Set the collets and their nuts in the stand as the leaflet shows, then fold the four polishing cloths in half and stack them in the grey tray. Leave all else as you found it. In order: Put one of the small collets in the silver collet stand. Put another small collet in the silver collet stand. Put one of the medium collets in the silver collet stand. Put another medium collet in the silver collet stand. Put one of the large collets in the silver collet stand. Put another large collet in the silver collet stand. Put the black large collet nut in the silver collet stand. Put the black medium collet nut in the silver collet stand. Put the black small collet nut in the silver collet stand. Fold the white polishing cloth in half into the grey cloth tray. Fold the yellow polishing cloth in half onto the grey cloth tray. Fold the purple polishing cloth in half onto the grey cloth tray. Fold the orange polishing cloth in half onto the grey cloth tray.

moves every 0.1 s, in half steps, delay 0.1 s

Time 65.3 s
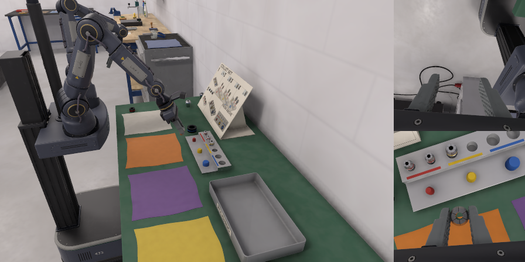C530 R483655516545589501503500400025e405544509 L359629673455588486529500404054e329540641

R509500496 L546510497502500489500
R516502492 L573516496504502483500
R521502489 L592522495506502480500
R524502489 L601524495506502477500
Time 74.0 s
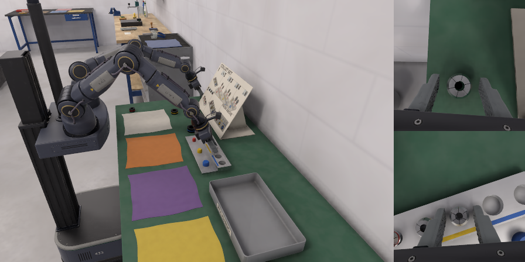C530 R521675508546589501502500400038e435570506 L510677666547588510520500402054e408598656

hold
L497498499499500498460
L497498499499500498460
L497498499500500500460
hold
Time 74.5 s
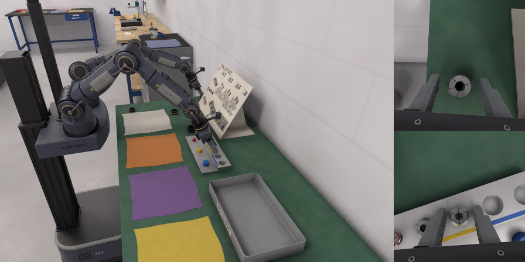C530 R521675508546589501502500400038e435570506 L510677666548587510520500402052e408598656

L497498499500500500460
L497498499500500500462
hold
hold
hold
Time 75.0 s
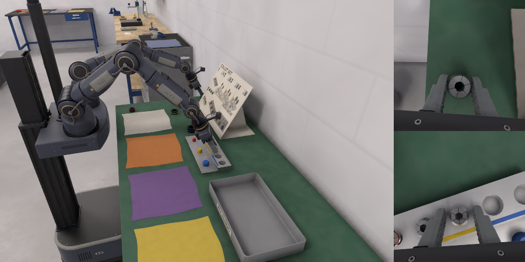C530 R521675508546589501502500400038e435570506 L510677666547588510520500402032e408598656

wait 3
R497478499 L493478500
R496456500 L488456500
R488440515500496500500 L479428501
R480442532499494503500 L469418501500502500500
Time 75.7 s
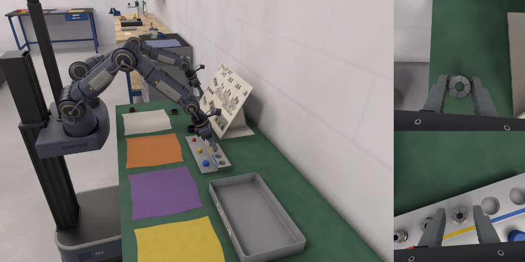C530 R521669508546589501502500400038e433568506 L508671666547588510520500402032e407595656

R473460558499490503500 L450430504500504500500
R465480579499486503500 L429454508500504500500
R463492590499482503500 L412476511500506500500
R462494596499482503500 L402484513500506500500e425446539
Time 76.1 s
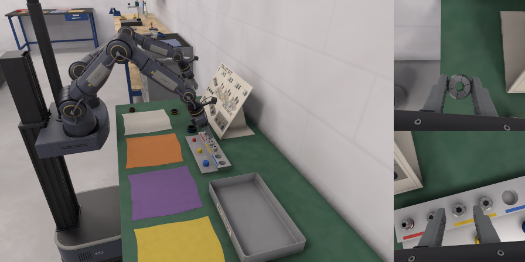C530 R514662524544590505513500401038e427560512 L494658667548587509517500401032e393577661

R460496597499482503500 L395490515498508501500e421452536
R460496597499482503500 L397492514498508501500e422454526
R460498597499482503500 L396492512500508500500e422456519
R459498595501482502500 L398490511500506500500
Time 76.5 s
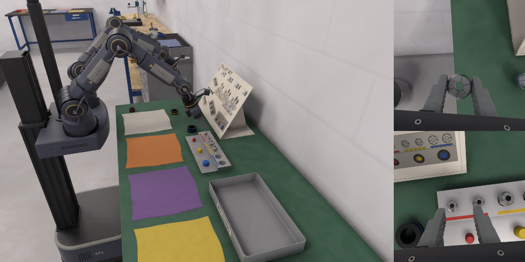C530 R506662544541591510525499403038e425557520 L473657670548587506511500401032e376566667

R461498594501482502500 L398490511500506500500
R462496593499482503500 L398492511498508501500
R463498598499482503500 L396492512500508500500
R466498598499484503500 L397492514500508500500
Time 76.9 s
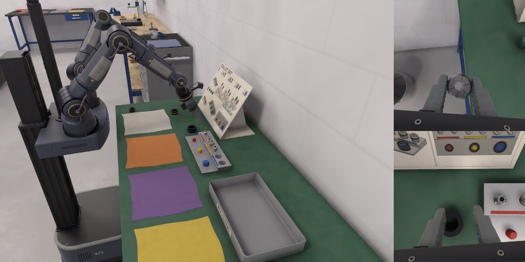C530 R499661562538591515536500407038e423557526 L454656673549587503507500400032e363560668

R473500596501484502500 L409492511
R480502598500484500500 L421492510498506501500
R483504596500484500500 L441494505
R484504601499484503500 L457496504
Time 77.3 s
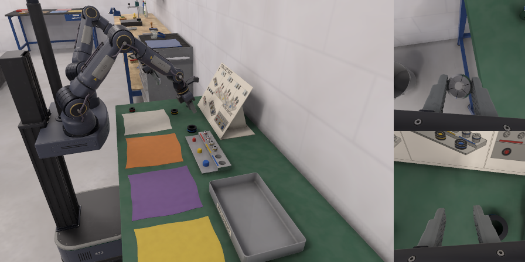C530 R494662583535592518547499412038e422558536 L436654675549587501503500400032e347555668

R486504600499486503500 L478496500500502500500
R486504600500484500500 L493496500
R486504597500484500500
R486504597500486500500
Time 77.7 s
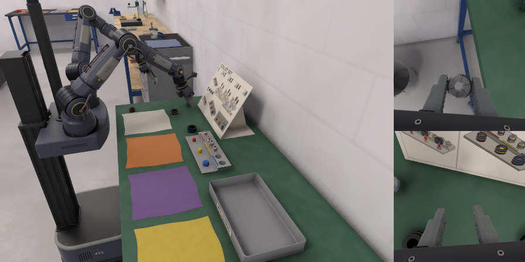C530 R491663607532592522558500419038e423566550 L432654676549587500502499400032e343554667

R484504598501486502500
R484504598501484502500
R486502590500486500500
R489502576500488500500
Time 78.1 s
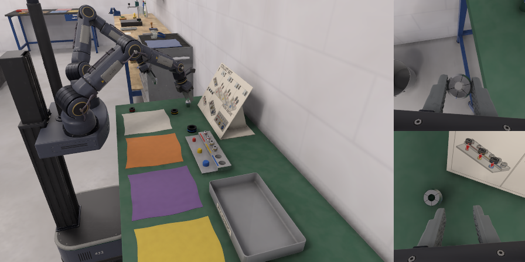C530 R488664625528593524565500424038e424573558 L432654676549587500502499400032e343554667

R491502556500490500500
R493502538
R496498519500496500500
hold
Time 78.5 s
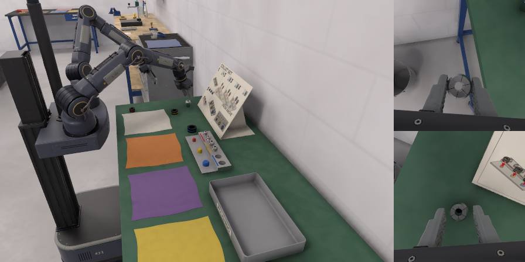C530 R487665637526593525570500428038e424581566 L432654676549587500502499400032e343554667

hold
hold
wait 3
R498498494 L500496496
hold
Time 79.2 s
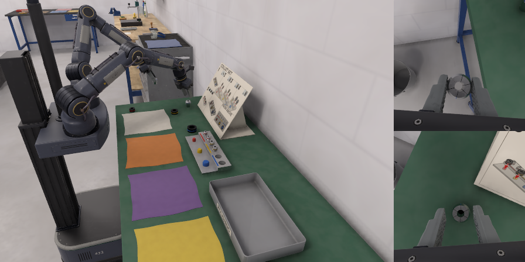C530 R487665637526593526570500429038e424581566 L432654676549587500502499400032e343554667

hold
hold
R499504498502500499512
R499512498
R499520498
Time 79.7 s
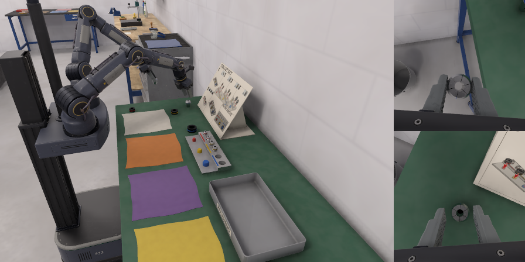C530 R487666637527593526570500429038e424581566 L432654675549587500502499400032e343554667

R498526497
R498530497
R499530498
R499526498
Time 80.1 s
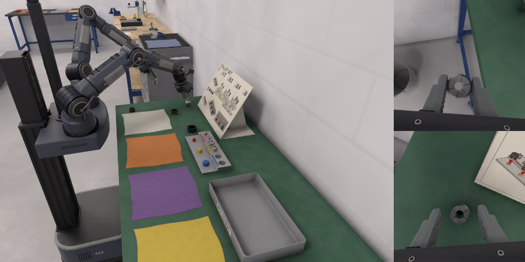C530 R487672636527593526570500429050e425584567 L433654675549587500502499400032e343554667

R497522499
R499516498
R499510498
R498506497
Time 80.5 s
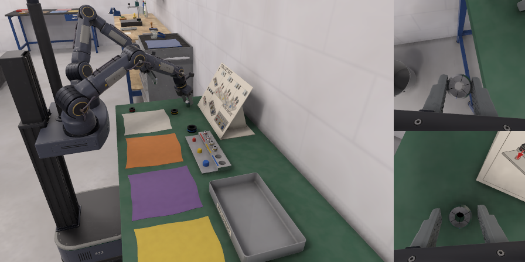C530 R487676637527593526570500429050e426586568 L433654675549587500502499400032e343554667

hold
hold
hold
R499498498502502499460
R499498498502502499460
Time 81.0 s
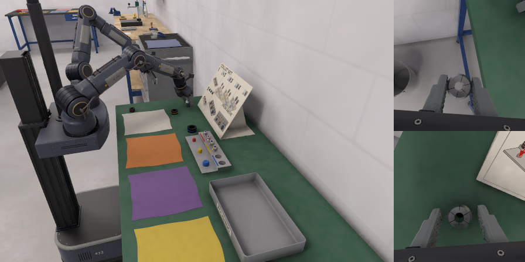C530 R487677637527593526570500429050e426586568 L433654675549587500502499400032e343554667

R498496497500500500460
hold
R499498498500500500460
R499498498500500500468
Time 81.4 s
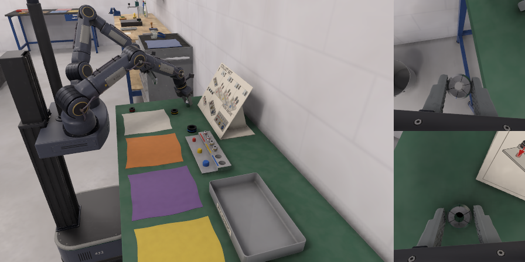C530 R487677637527593526570500428032e426586568 L433654675549587500502499400032e343554667

hold
hold
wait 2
R495478496
R491456494
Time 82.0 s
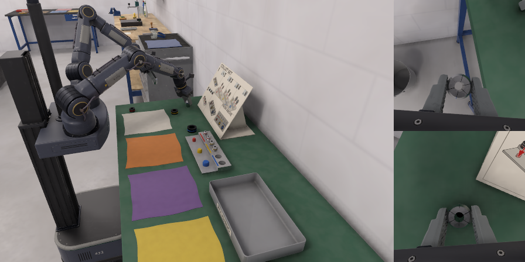C530 R487677637527593526570500428032e425585567 L433654675549587500502499400032e343554667

R488426489
R487414480
R492422462500504500500
R501446442500510500500
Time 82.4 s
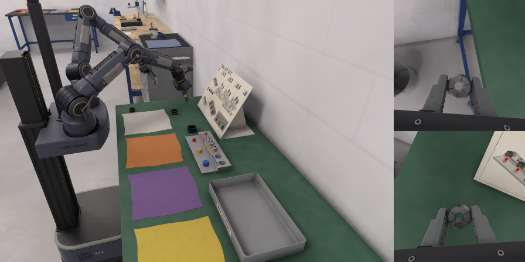C530 R485664635527593526570500428032e423577564 L432654676549587500502499400032e343554667

R511472421500514500500
R519490407500518500500
R522498398500520500500
R521498396500520500500
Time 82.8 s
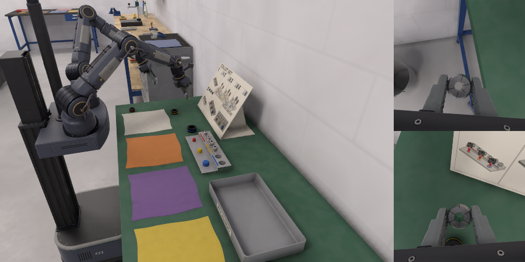C530 R487657620530593524563500422032e421567555 L433654675549587500502499400032e343554667

R522500393500520500500
R522500398500520500500
R521498399500520500500
R522498398500520500500
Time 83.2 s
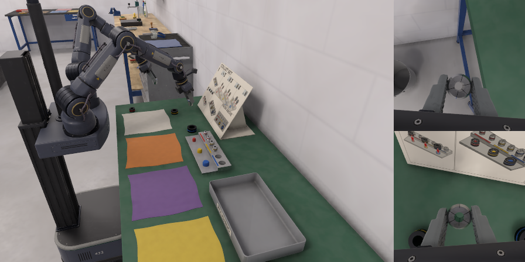C530 R492657599533592519551500414032e421561545 L433654675549587500502499400032e343554667

R522498398500518500500
R523500395500520500500
R521500396500520500500
R520500397500520500500
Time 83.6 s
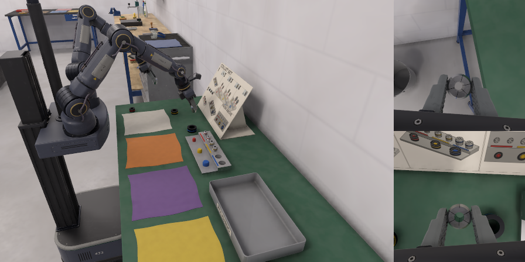C530 R497658575535592514536501407032e421557534 L433654675549587500502499400032e343554667

R521498396500520500500
R521498396500520500500
R522498398500520500500
R521500399500520500500
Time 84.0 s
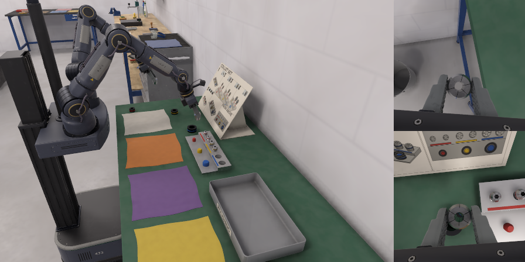C530 R502658556537593509524500403032e422556527 L433654675549587500502499400032e343554667

R521500399500520500500
R520500397500518500500
R520498397500518500500
R521498399500520500500
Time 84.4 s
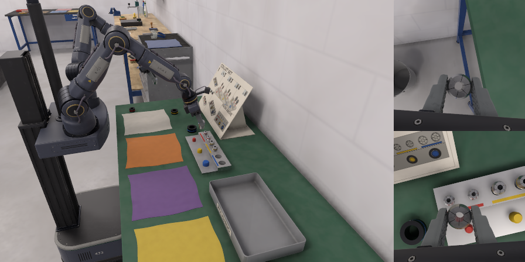C530 R507658532537593504508501400032e424556516 L433654675549587500502499400032e343554667

R521498399500520500500
R521500399499520498500 L497498499
R522500401499518498500
R526502403500518500500
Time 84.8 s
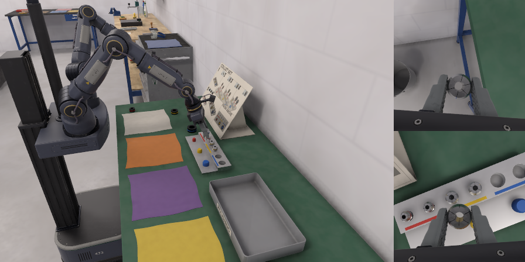C530 R511658513538593499495501400032e425558511 L433654675549587500502499400032e343554667

R534506409500514500500
R544512417500508500500
R551514427
R548514441
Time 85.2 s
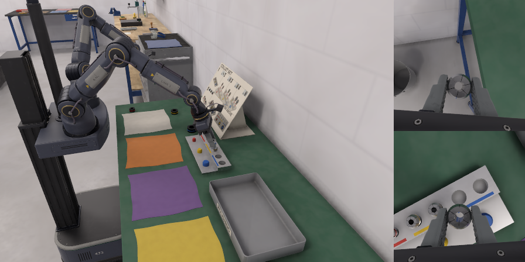C530 R519660494537593495485501401032e430565504 L432654675549587500502499400032e343554667

R536510456
R525506469499500498500
R514502484
hold
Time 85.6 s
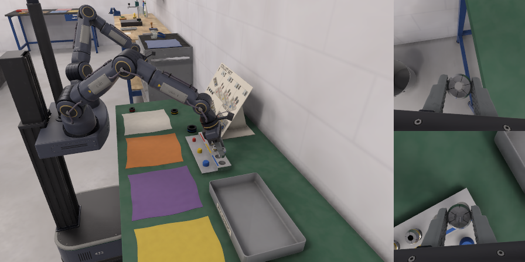C530 R528663484537593495485500401032e436574499 L433654675549587500502499400032e343554667

hold
hold
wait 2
R497498502
hold
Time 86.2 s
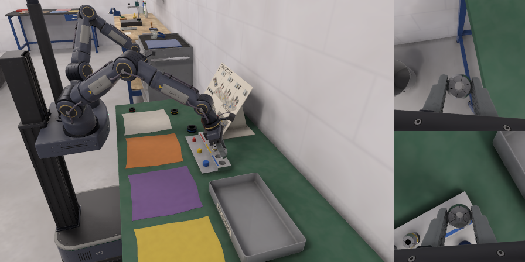C530 R528663484537593495485500401032e436574499 L432654675549587500502499400032e343554667

R497496502
hold
hold
hold
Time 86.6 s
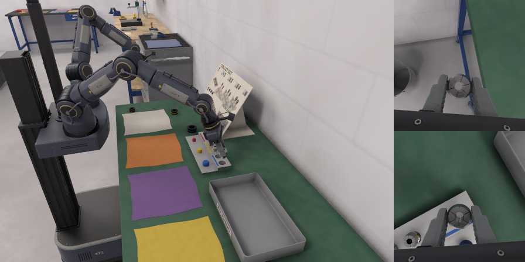C530 R528663484537593495485500401032e436574499 L432654675549587500502499400032e343554667

R499502498
R497504499
R497508499
R497508499500502500500
R497510499
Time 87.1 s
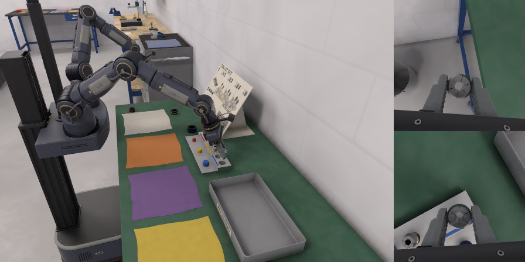C530 R528665484537593495485500401032e437575499 L432654675549587500502499400032e343554667

R498508501
R497508499
R497508499
R497510499
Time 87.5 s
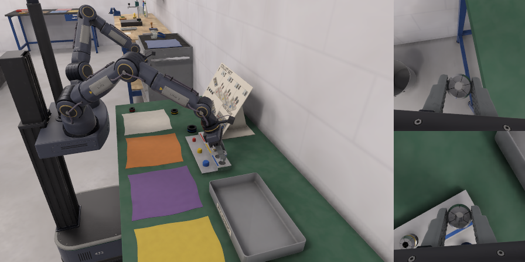C530 R528667484537593494484500401032e437576499 L433654675549587500502499400032e343554667

R497510499
R497510499
R498508501
R498508501
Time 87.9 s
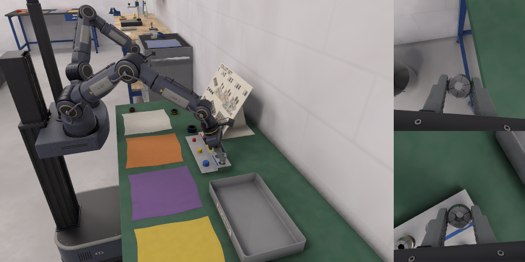C530 R527670484537593494484500401032e438577499 L432654675549587500502499400032e343554667

R497508499
R497508499
R497510499
R497510499
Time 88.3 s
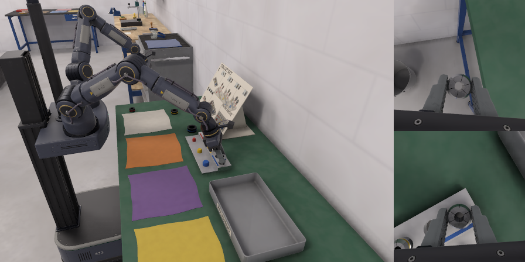C530 R527672484537593494484500401032e439578499 L432654675549587500502499400032e343554667

R497508499
R497506499
R499504498
hold
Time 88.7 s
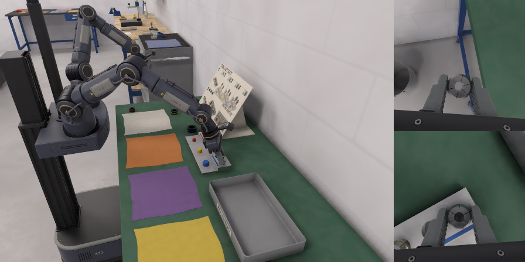C530 R527674484537593494484500401032e439579499 L432654675549587500502499400032e343554667

hold
R497498499
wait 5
R500498500500500500516
hold
hold
hold
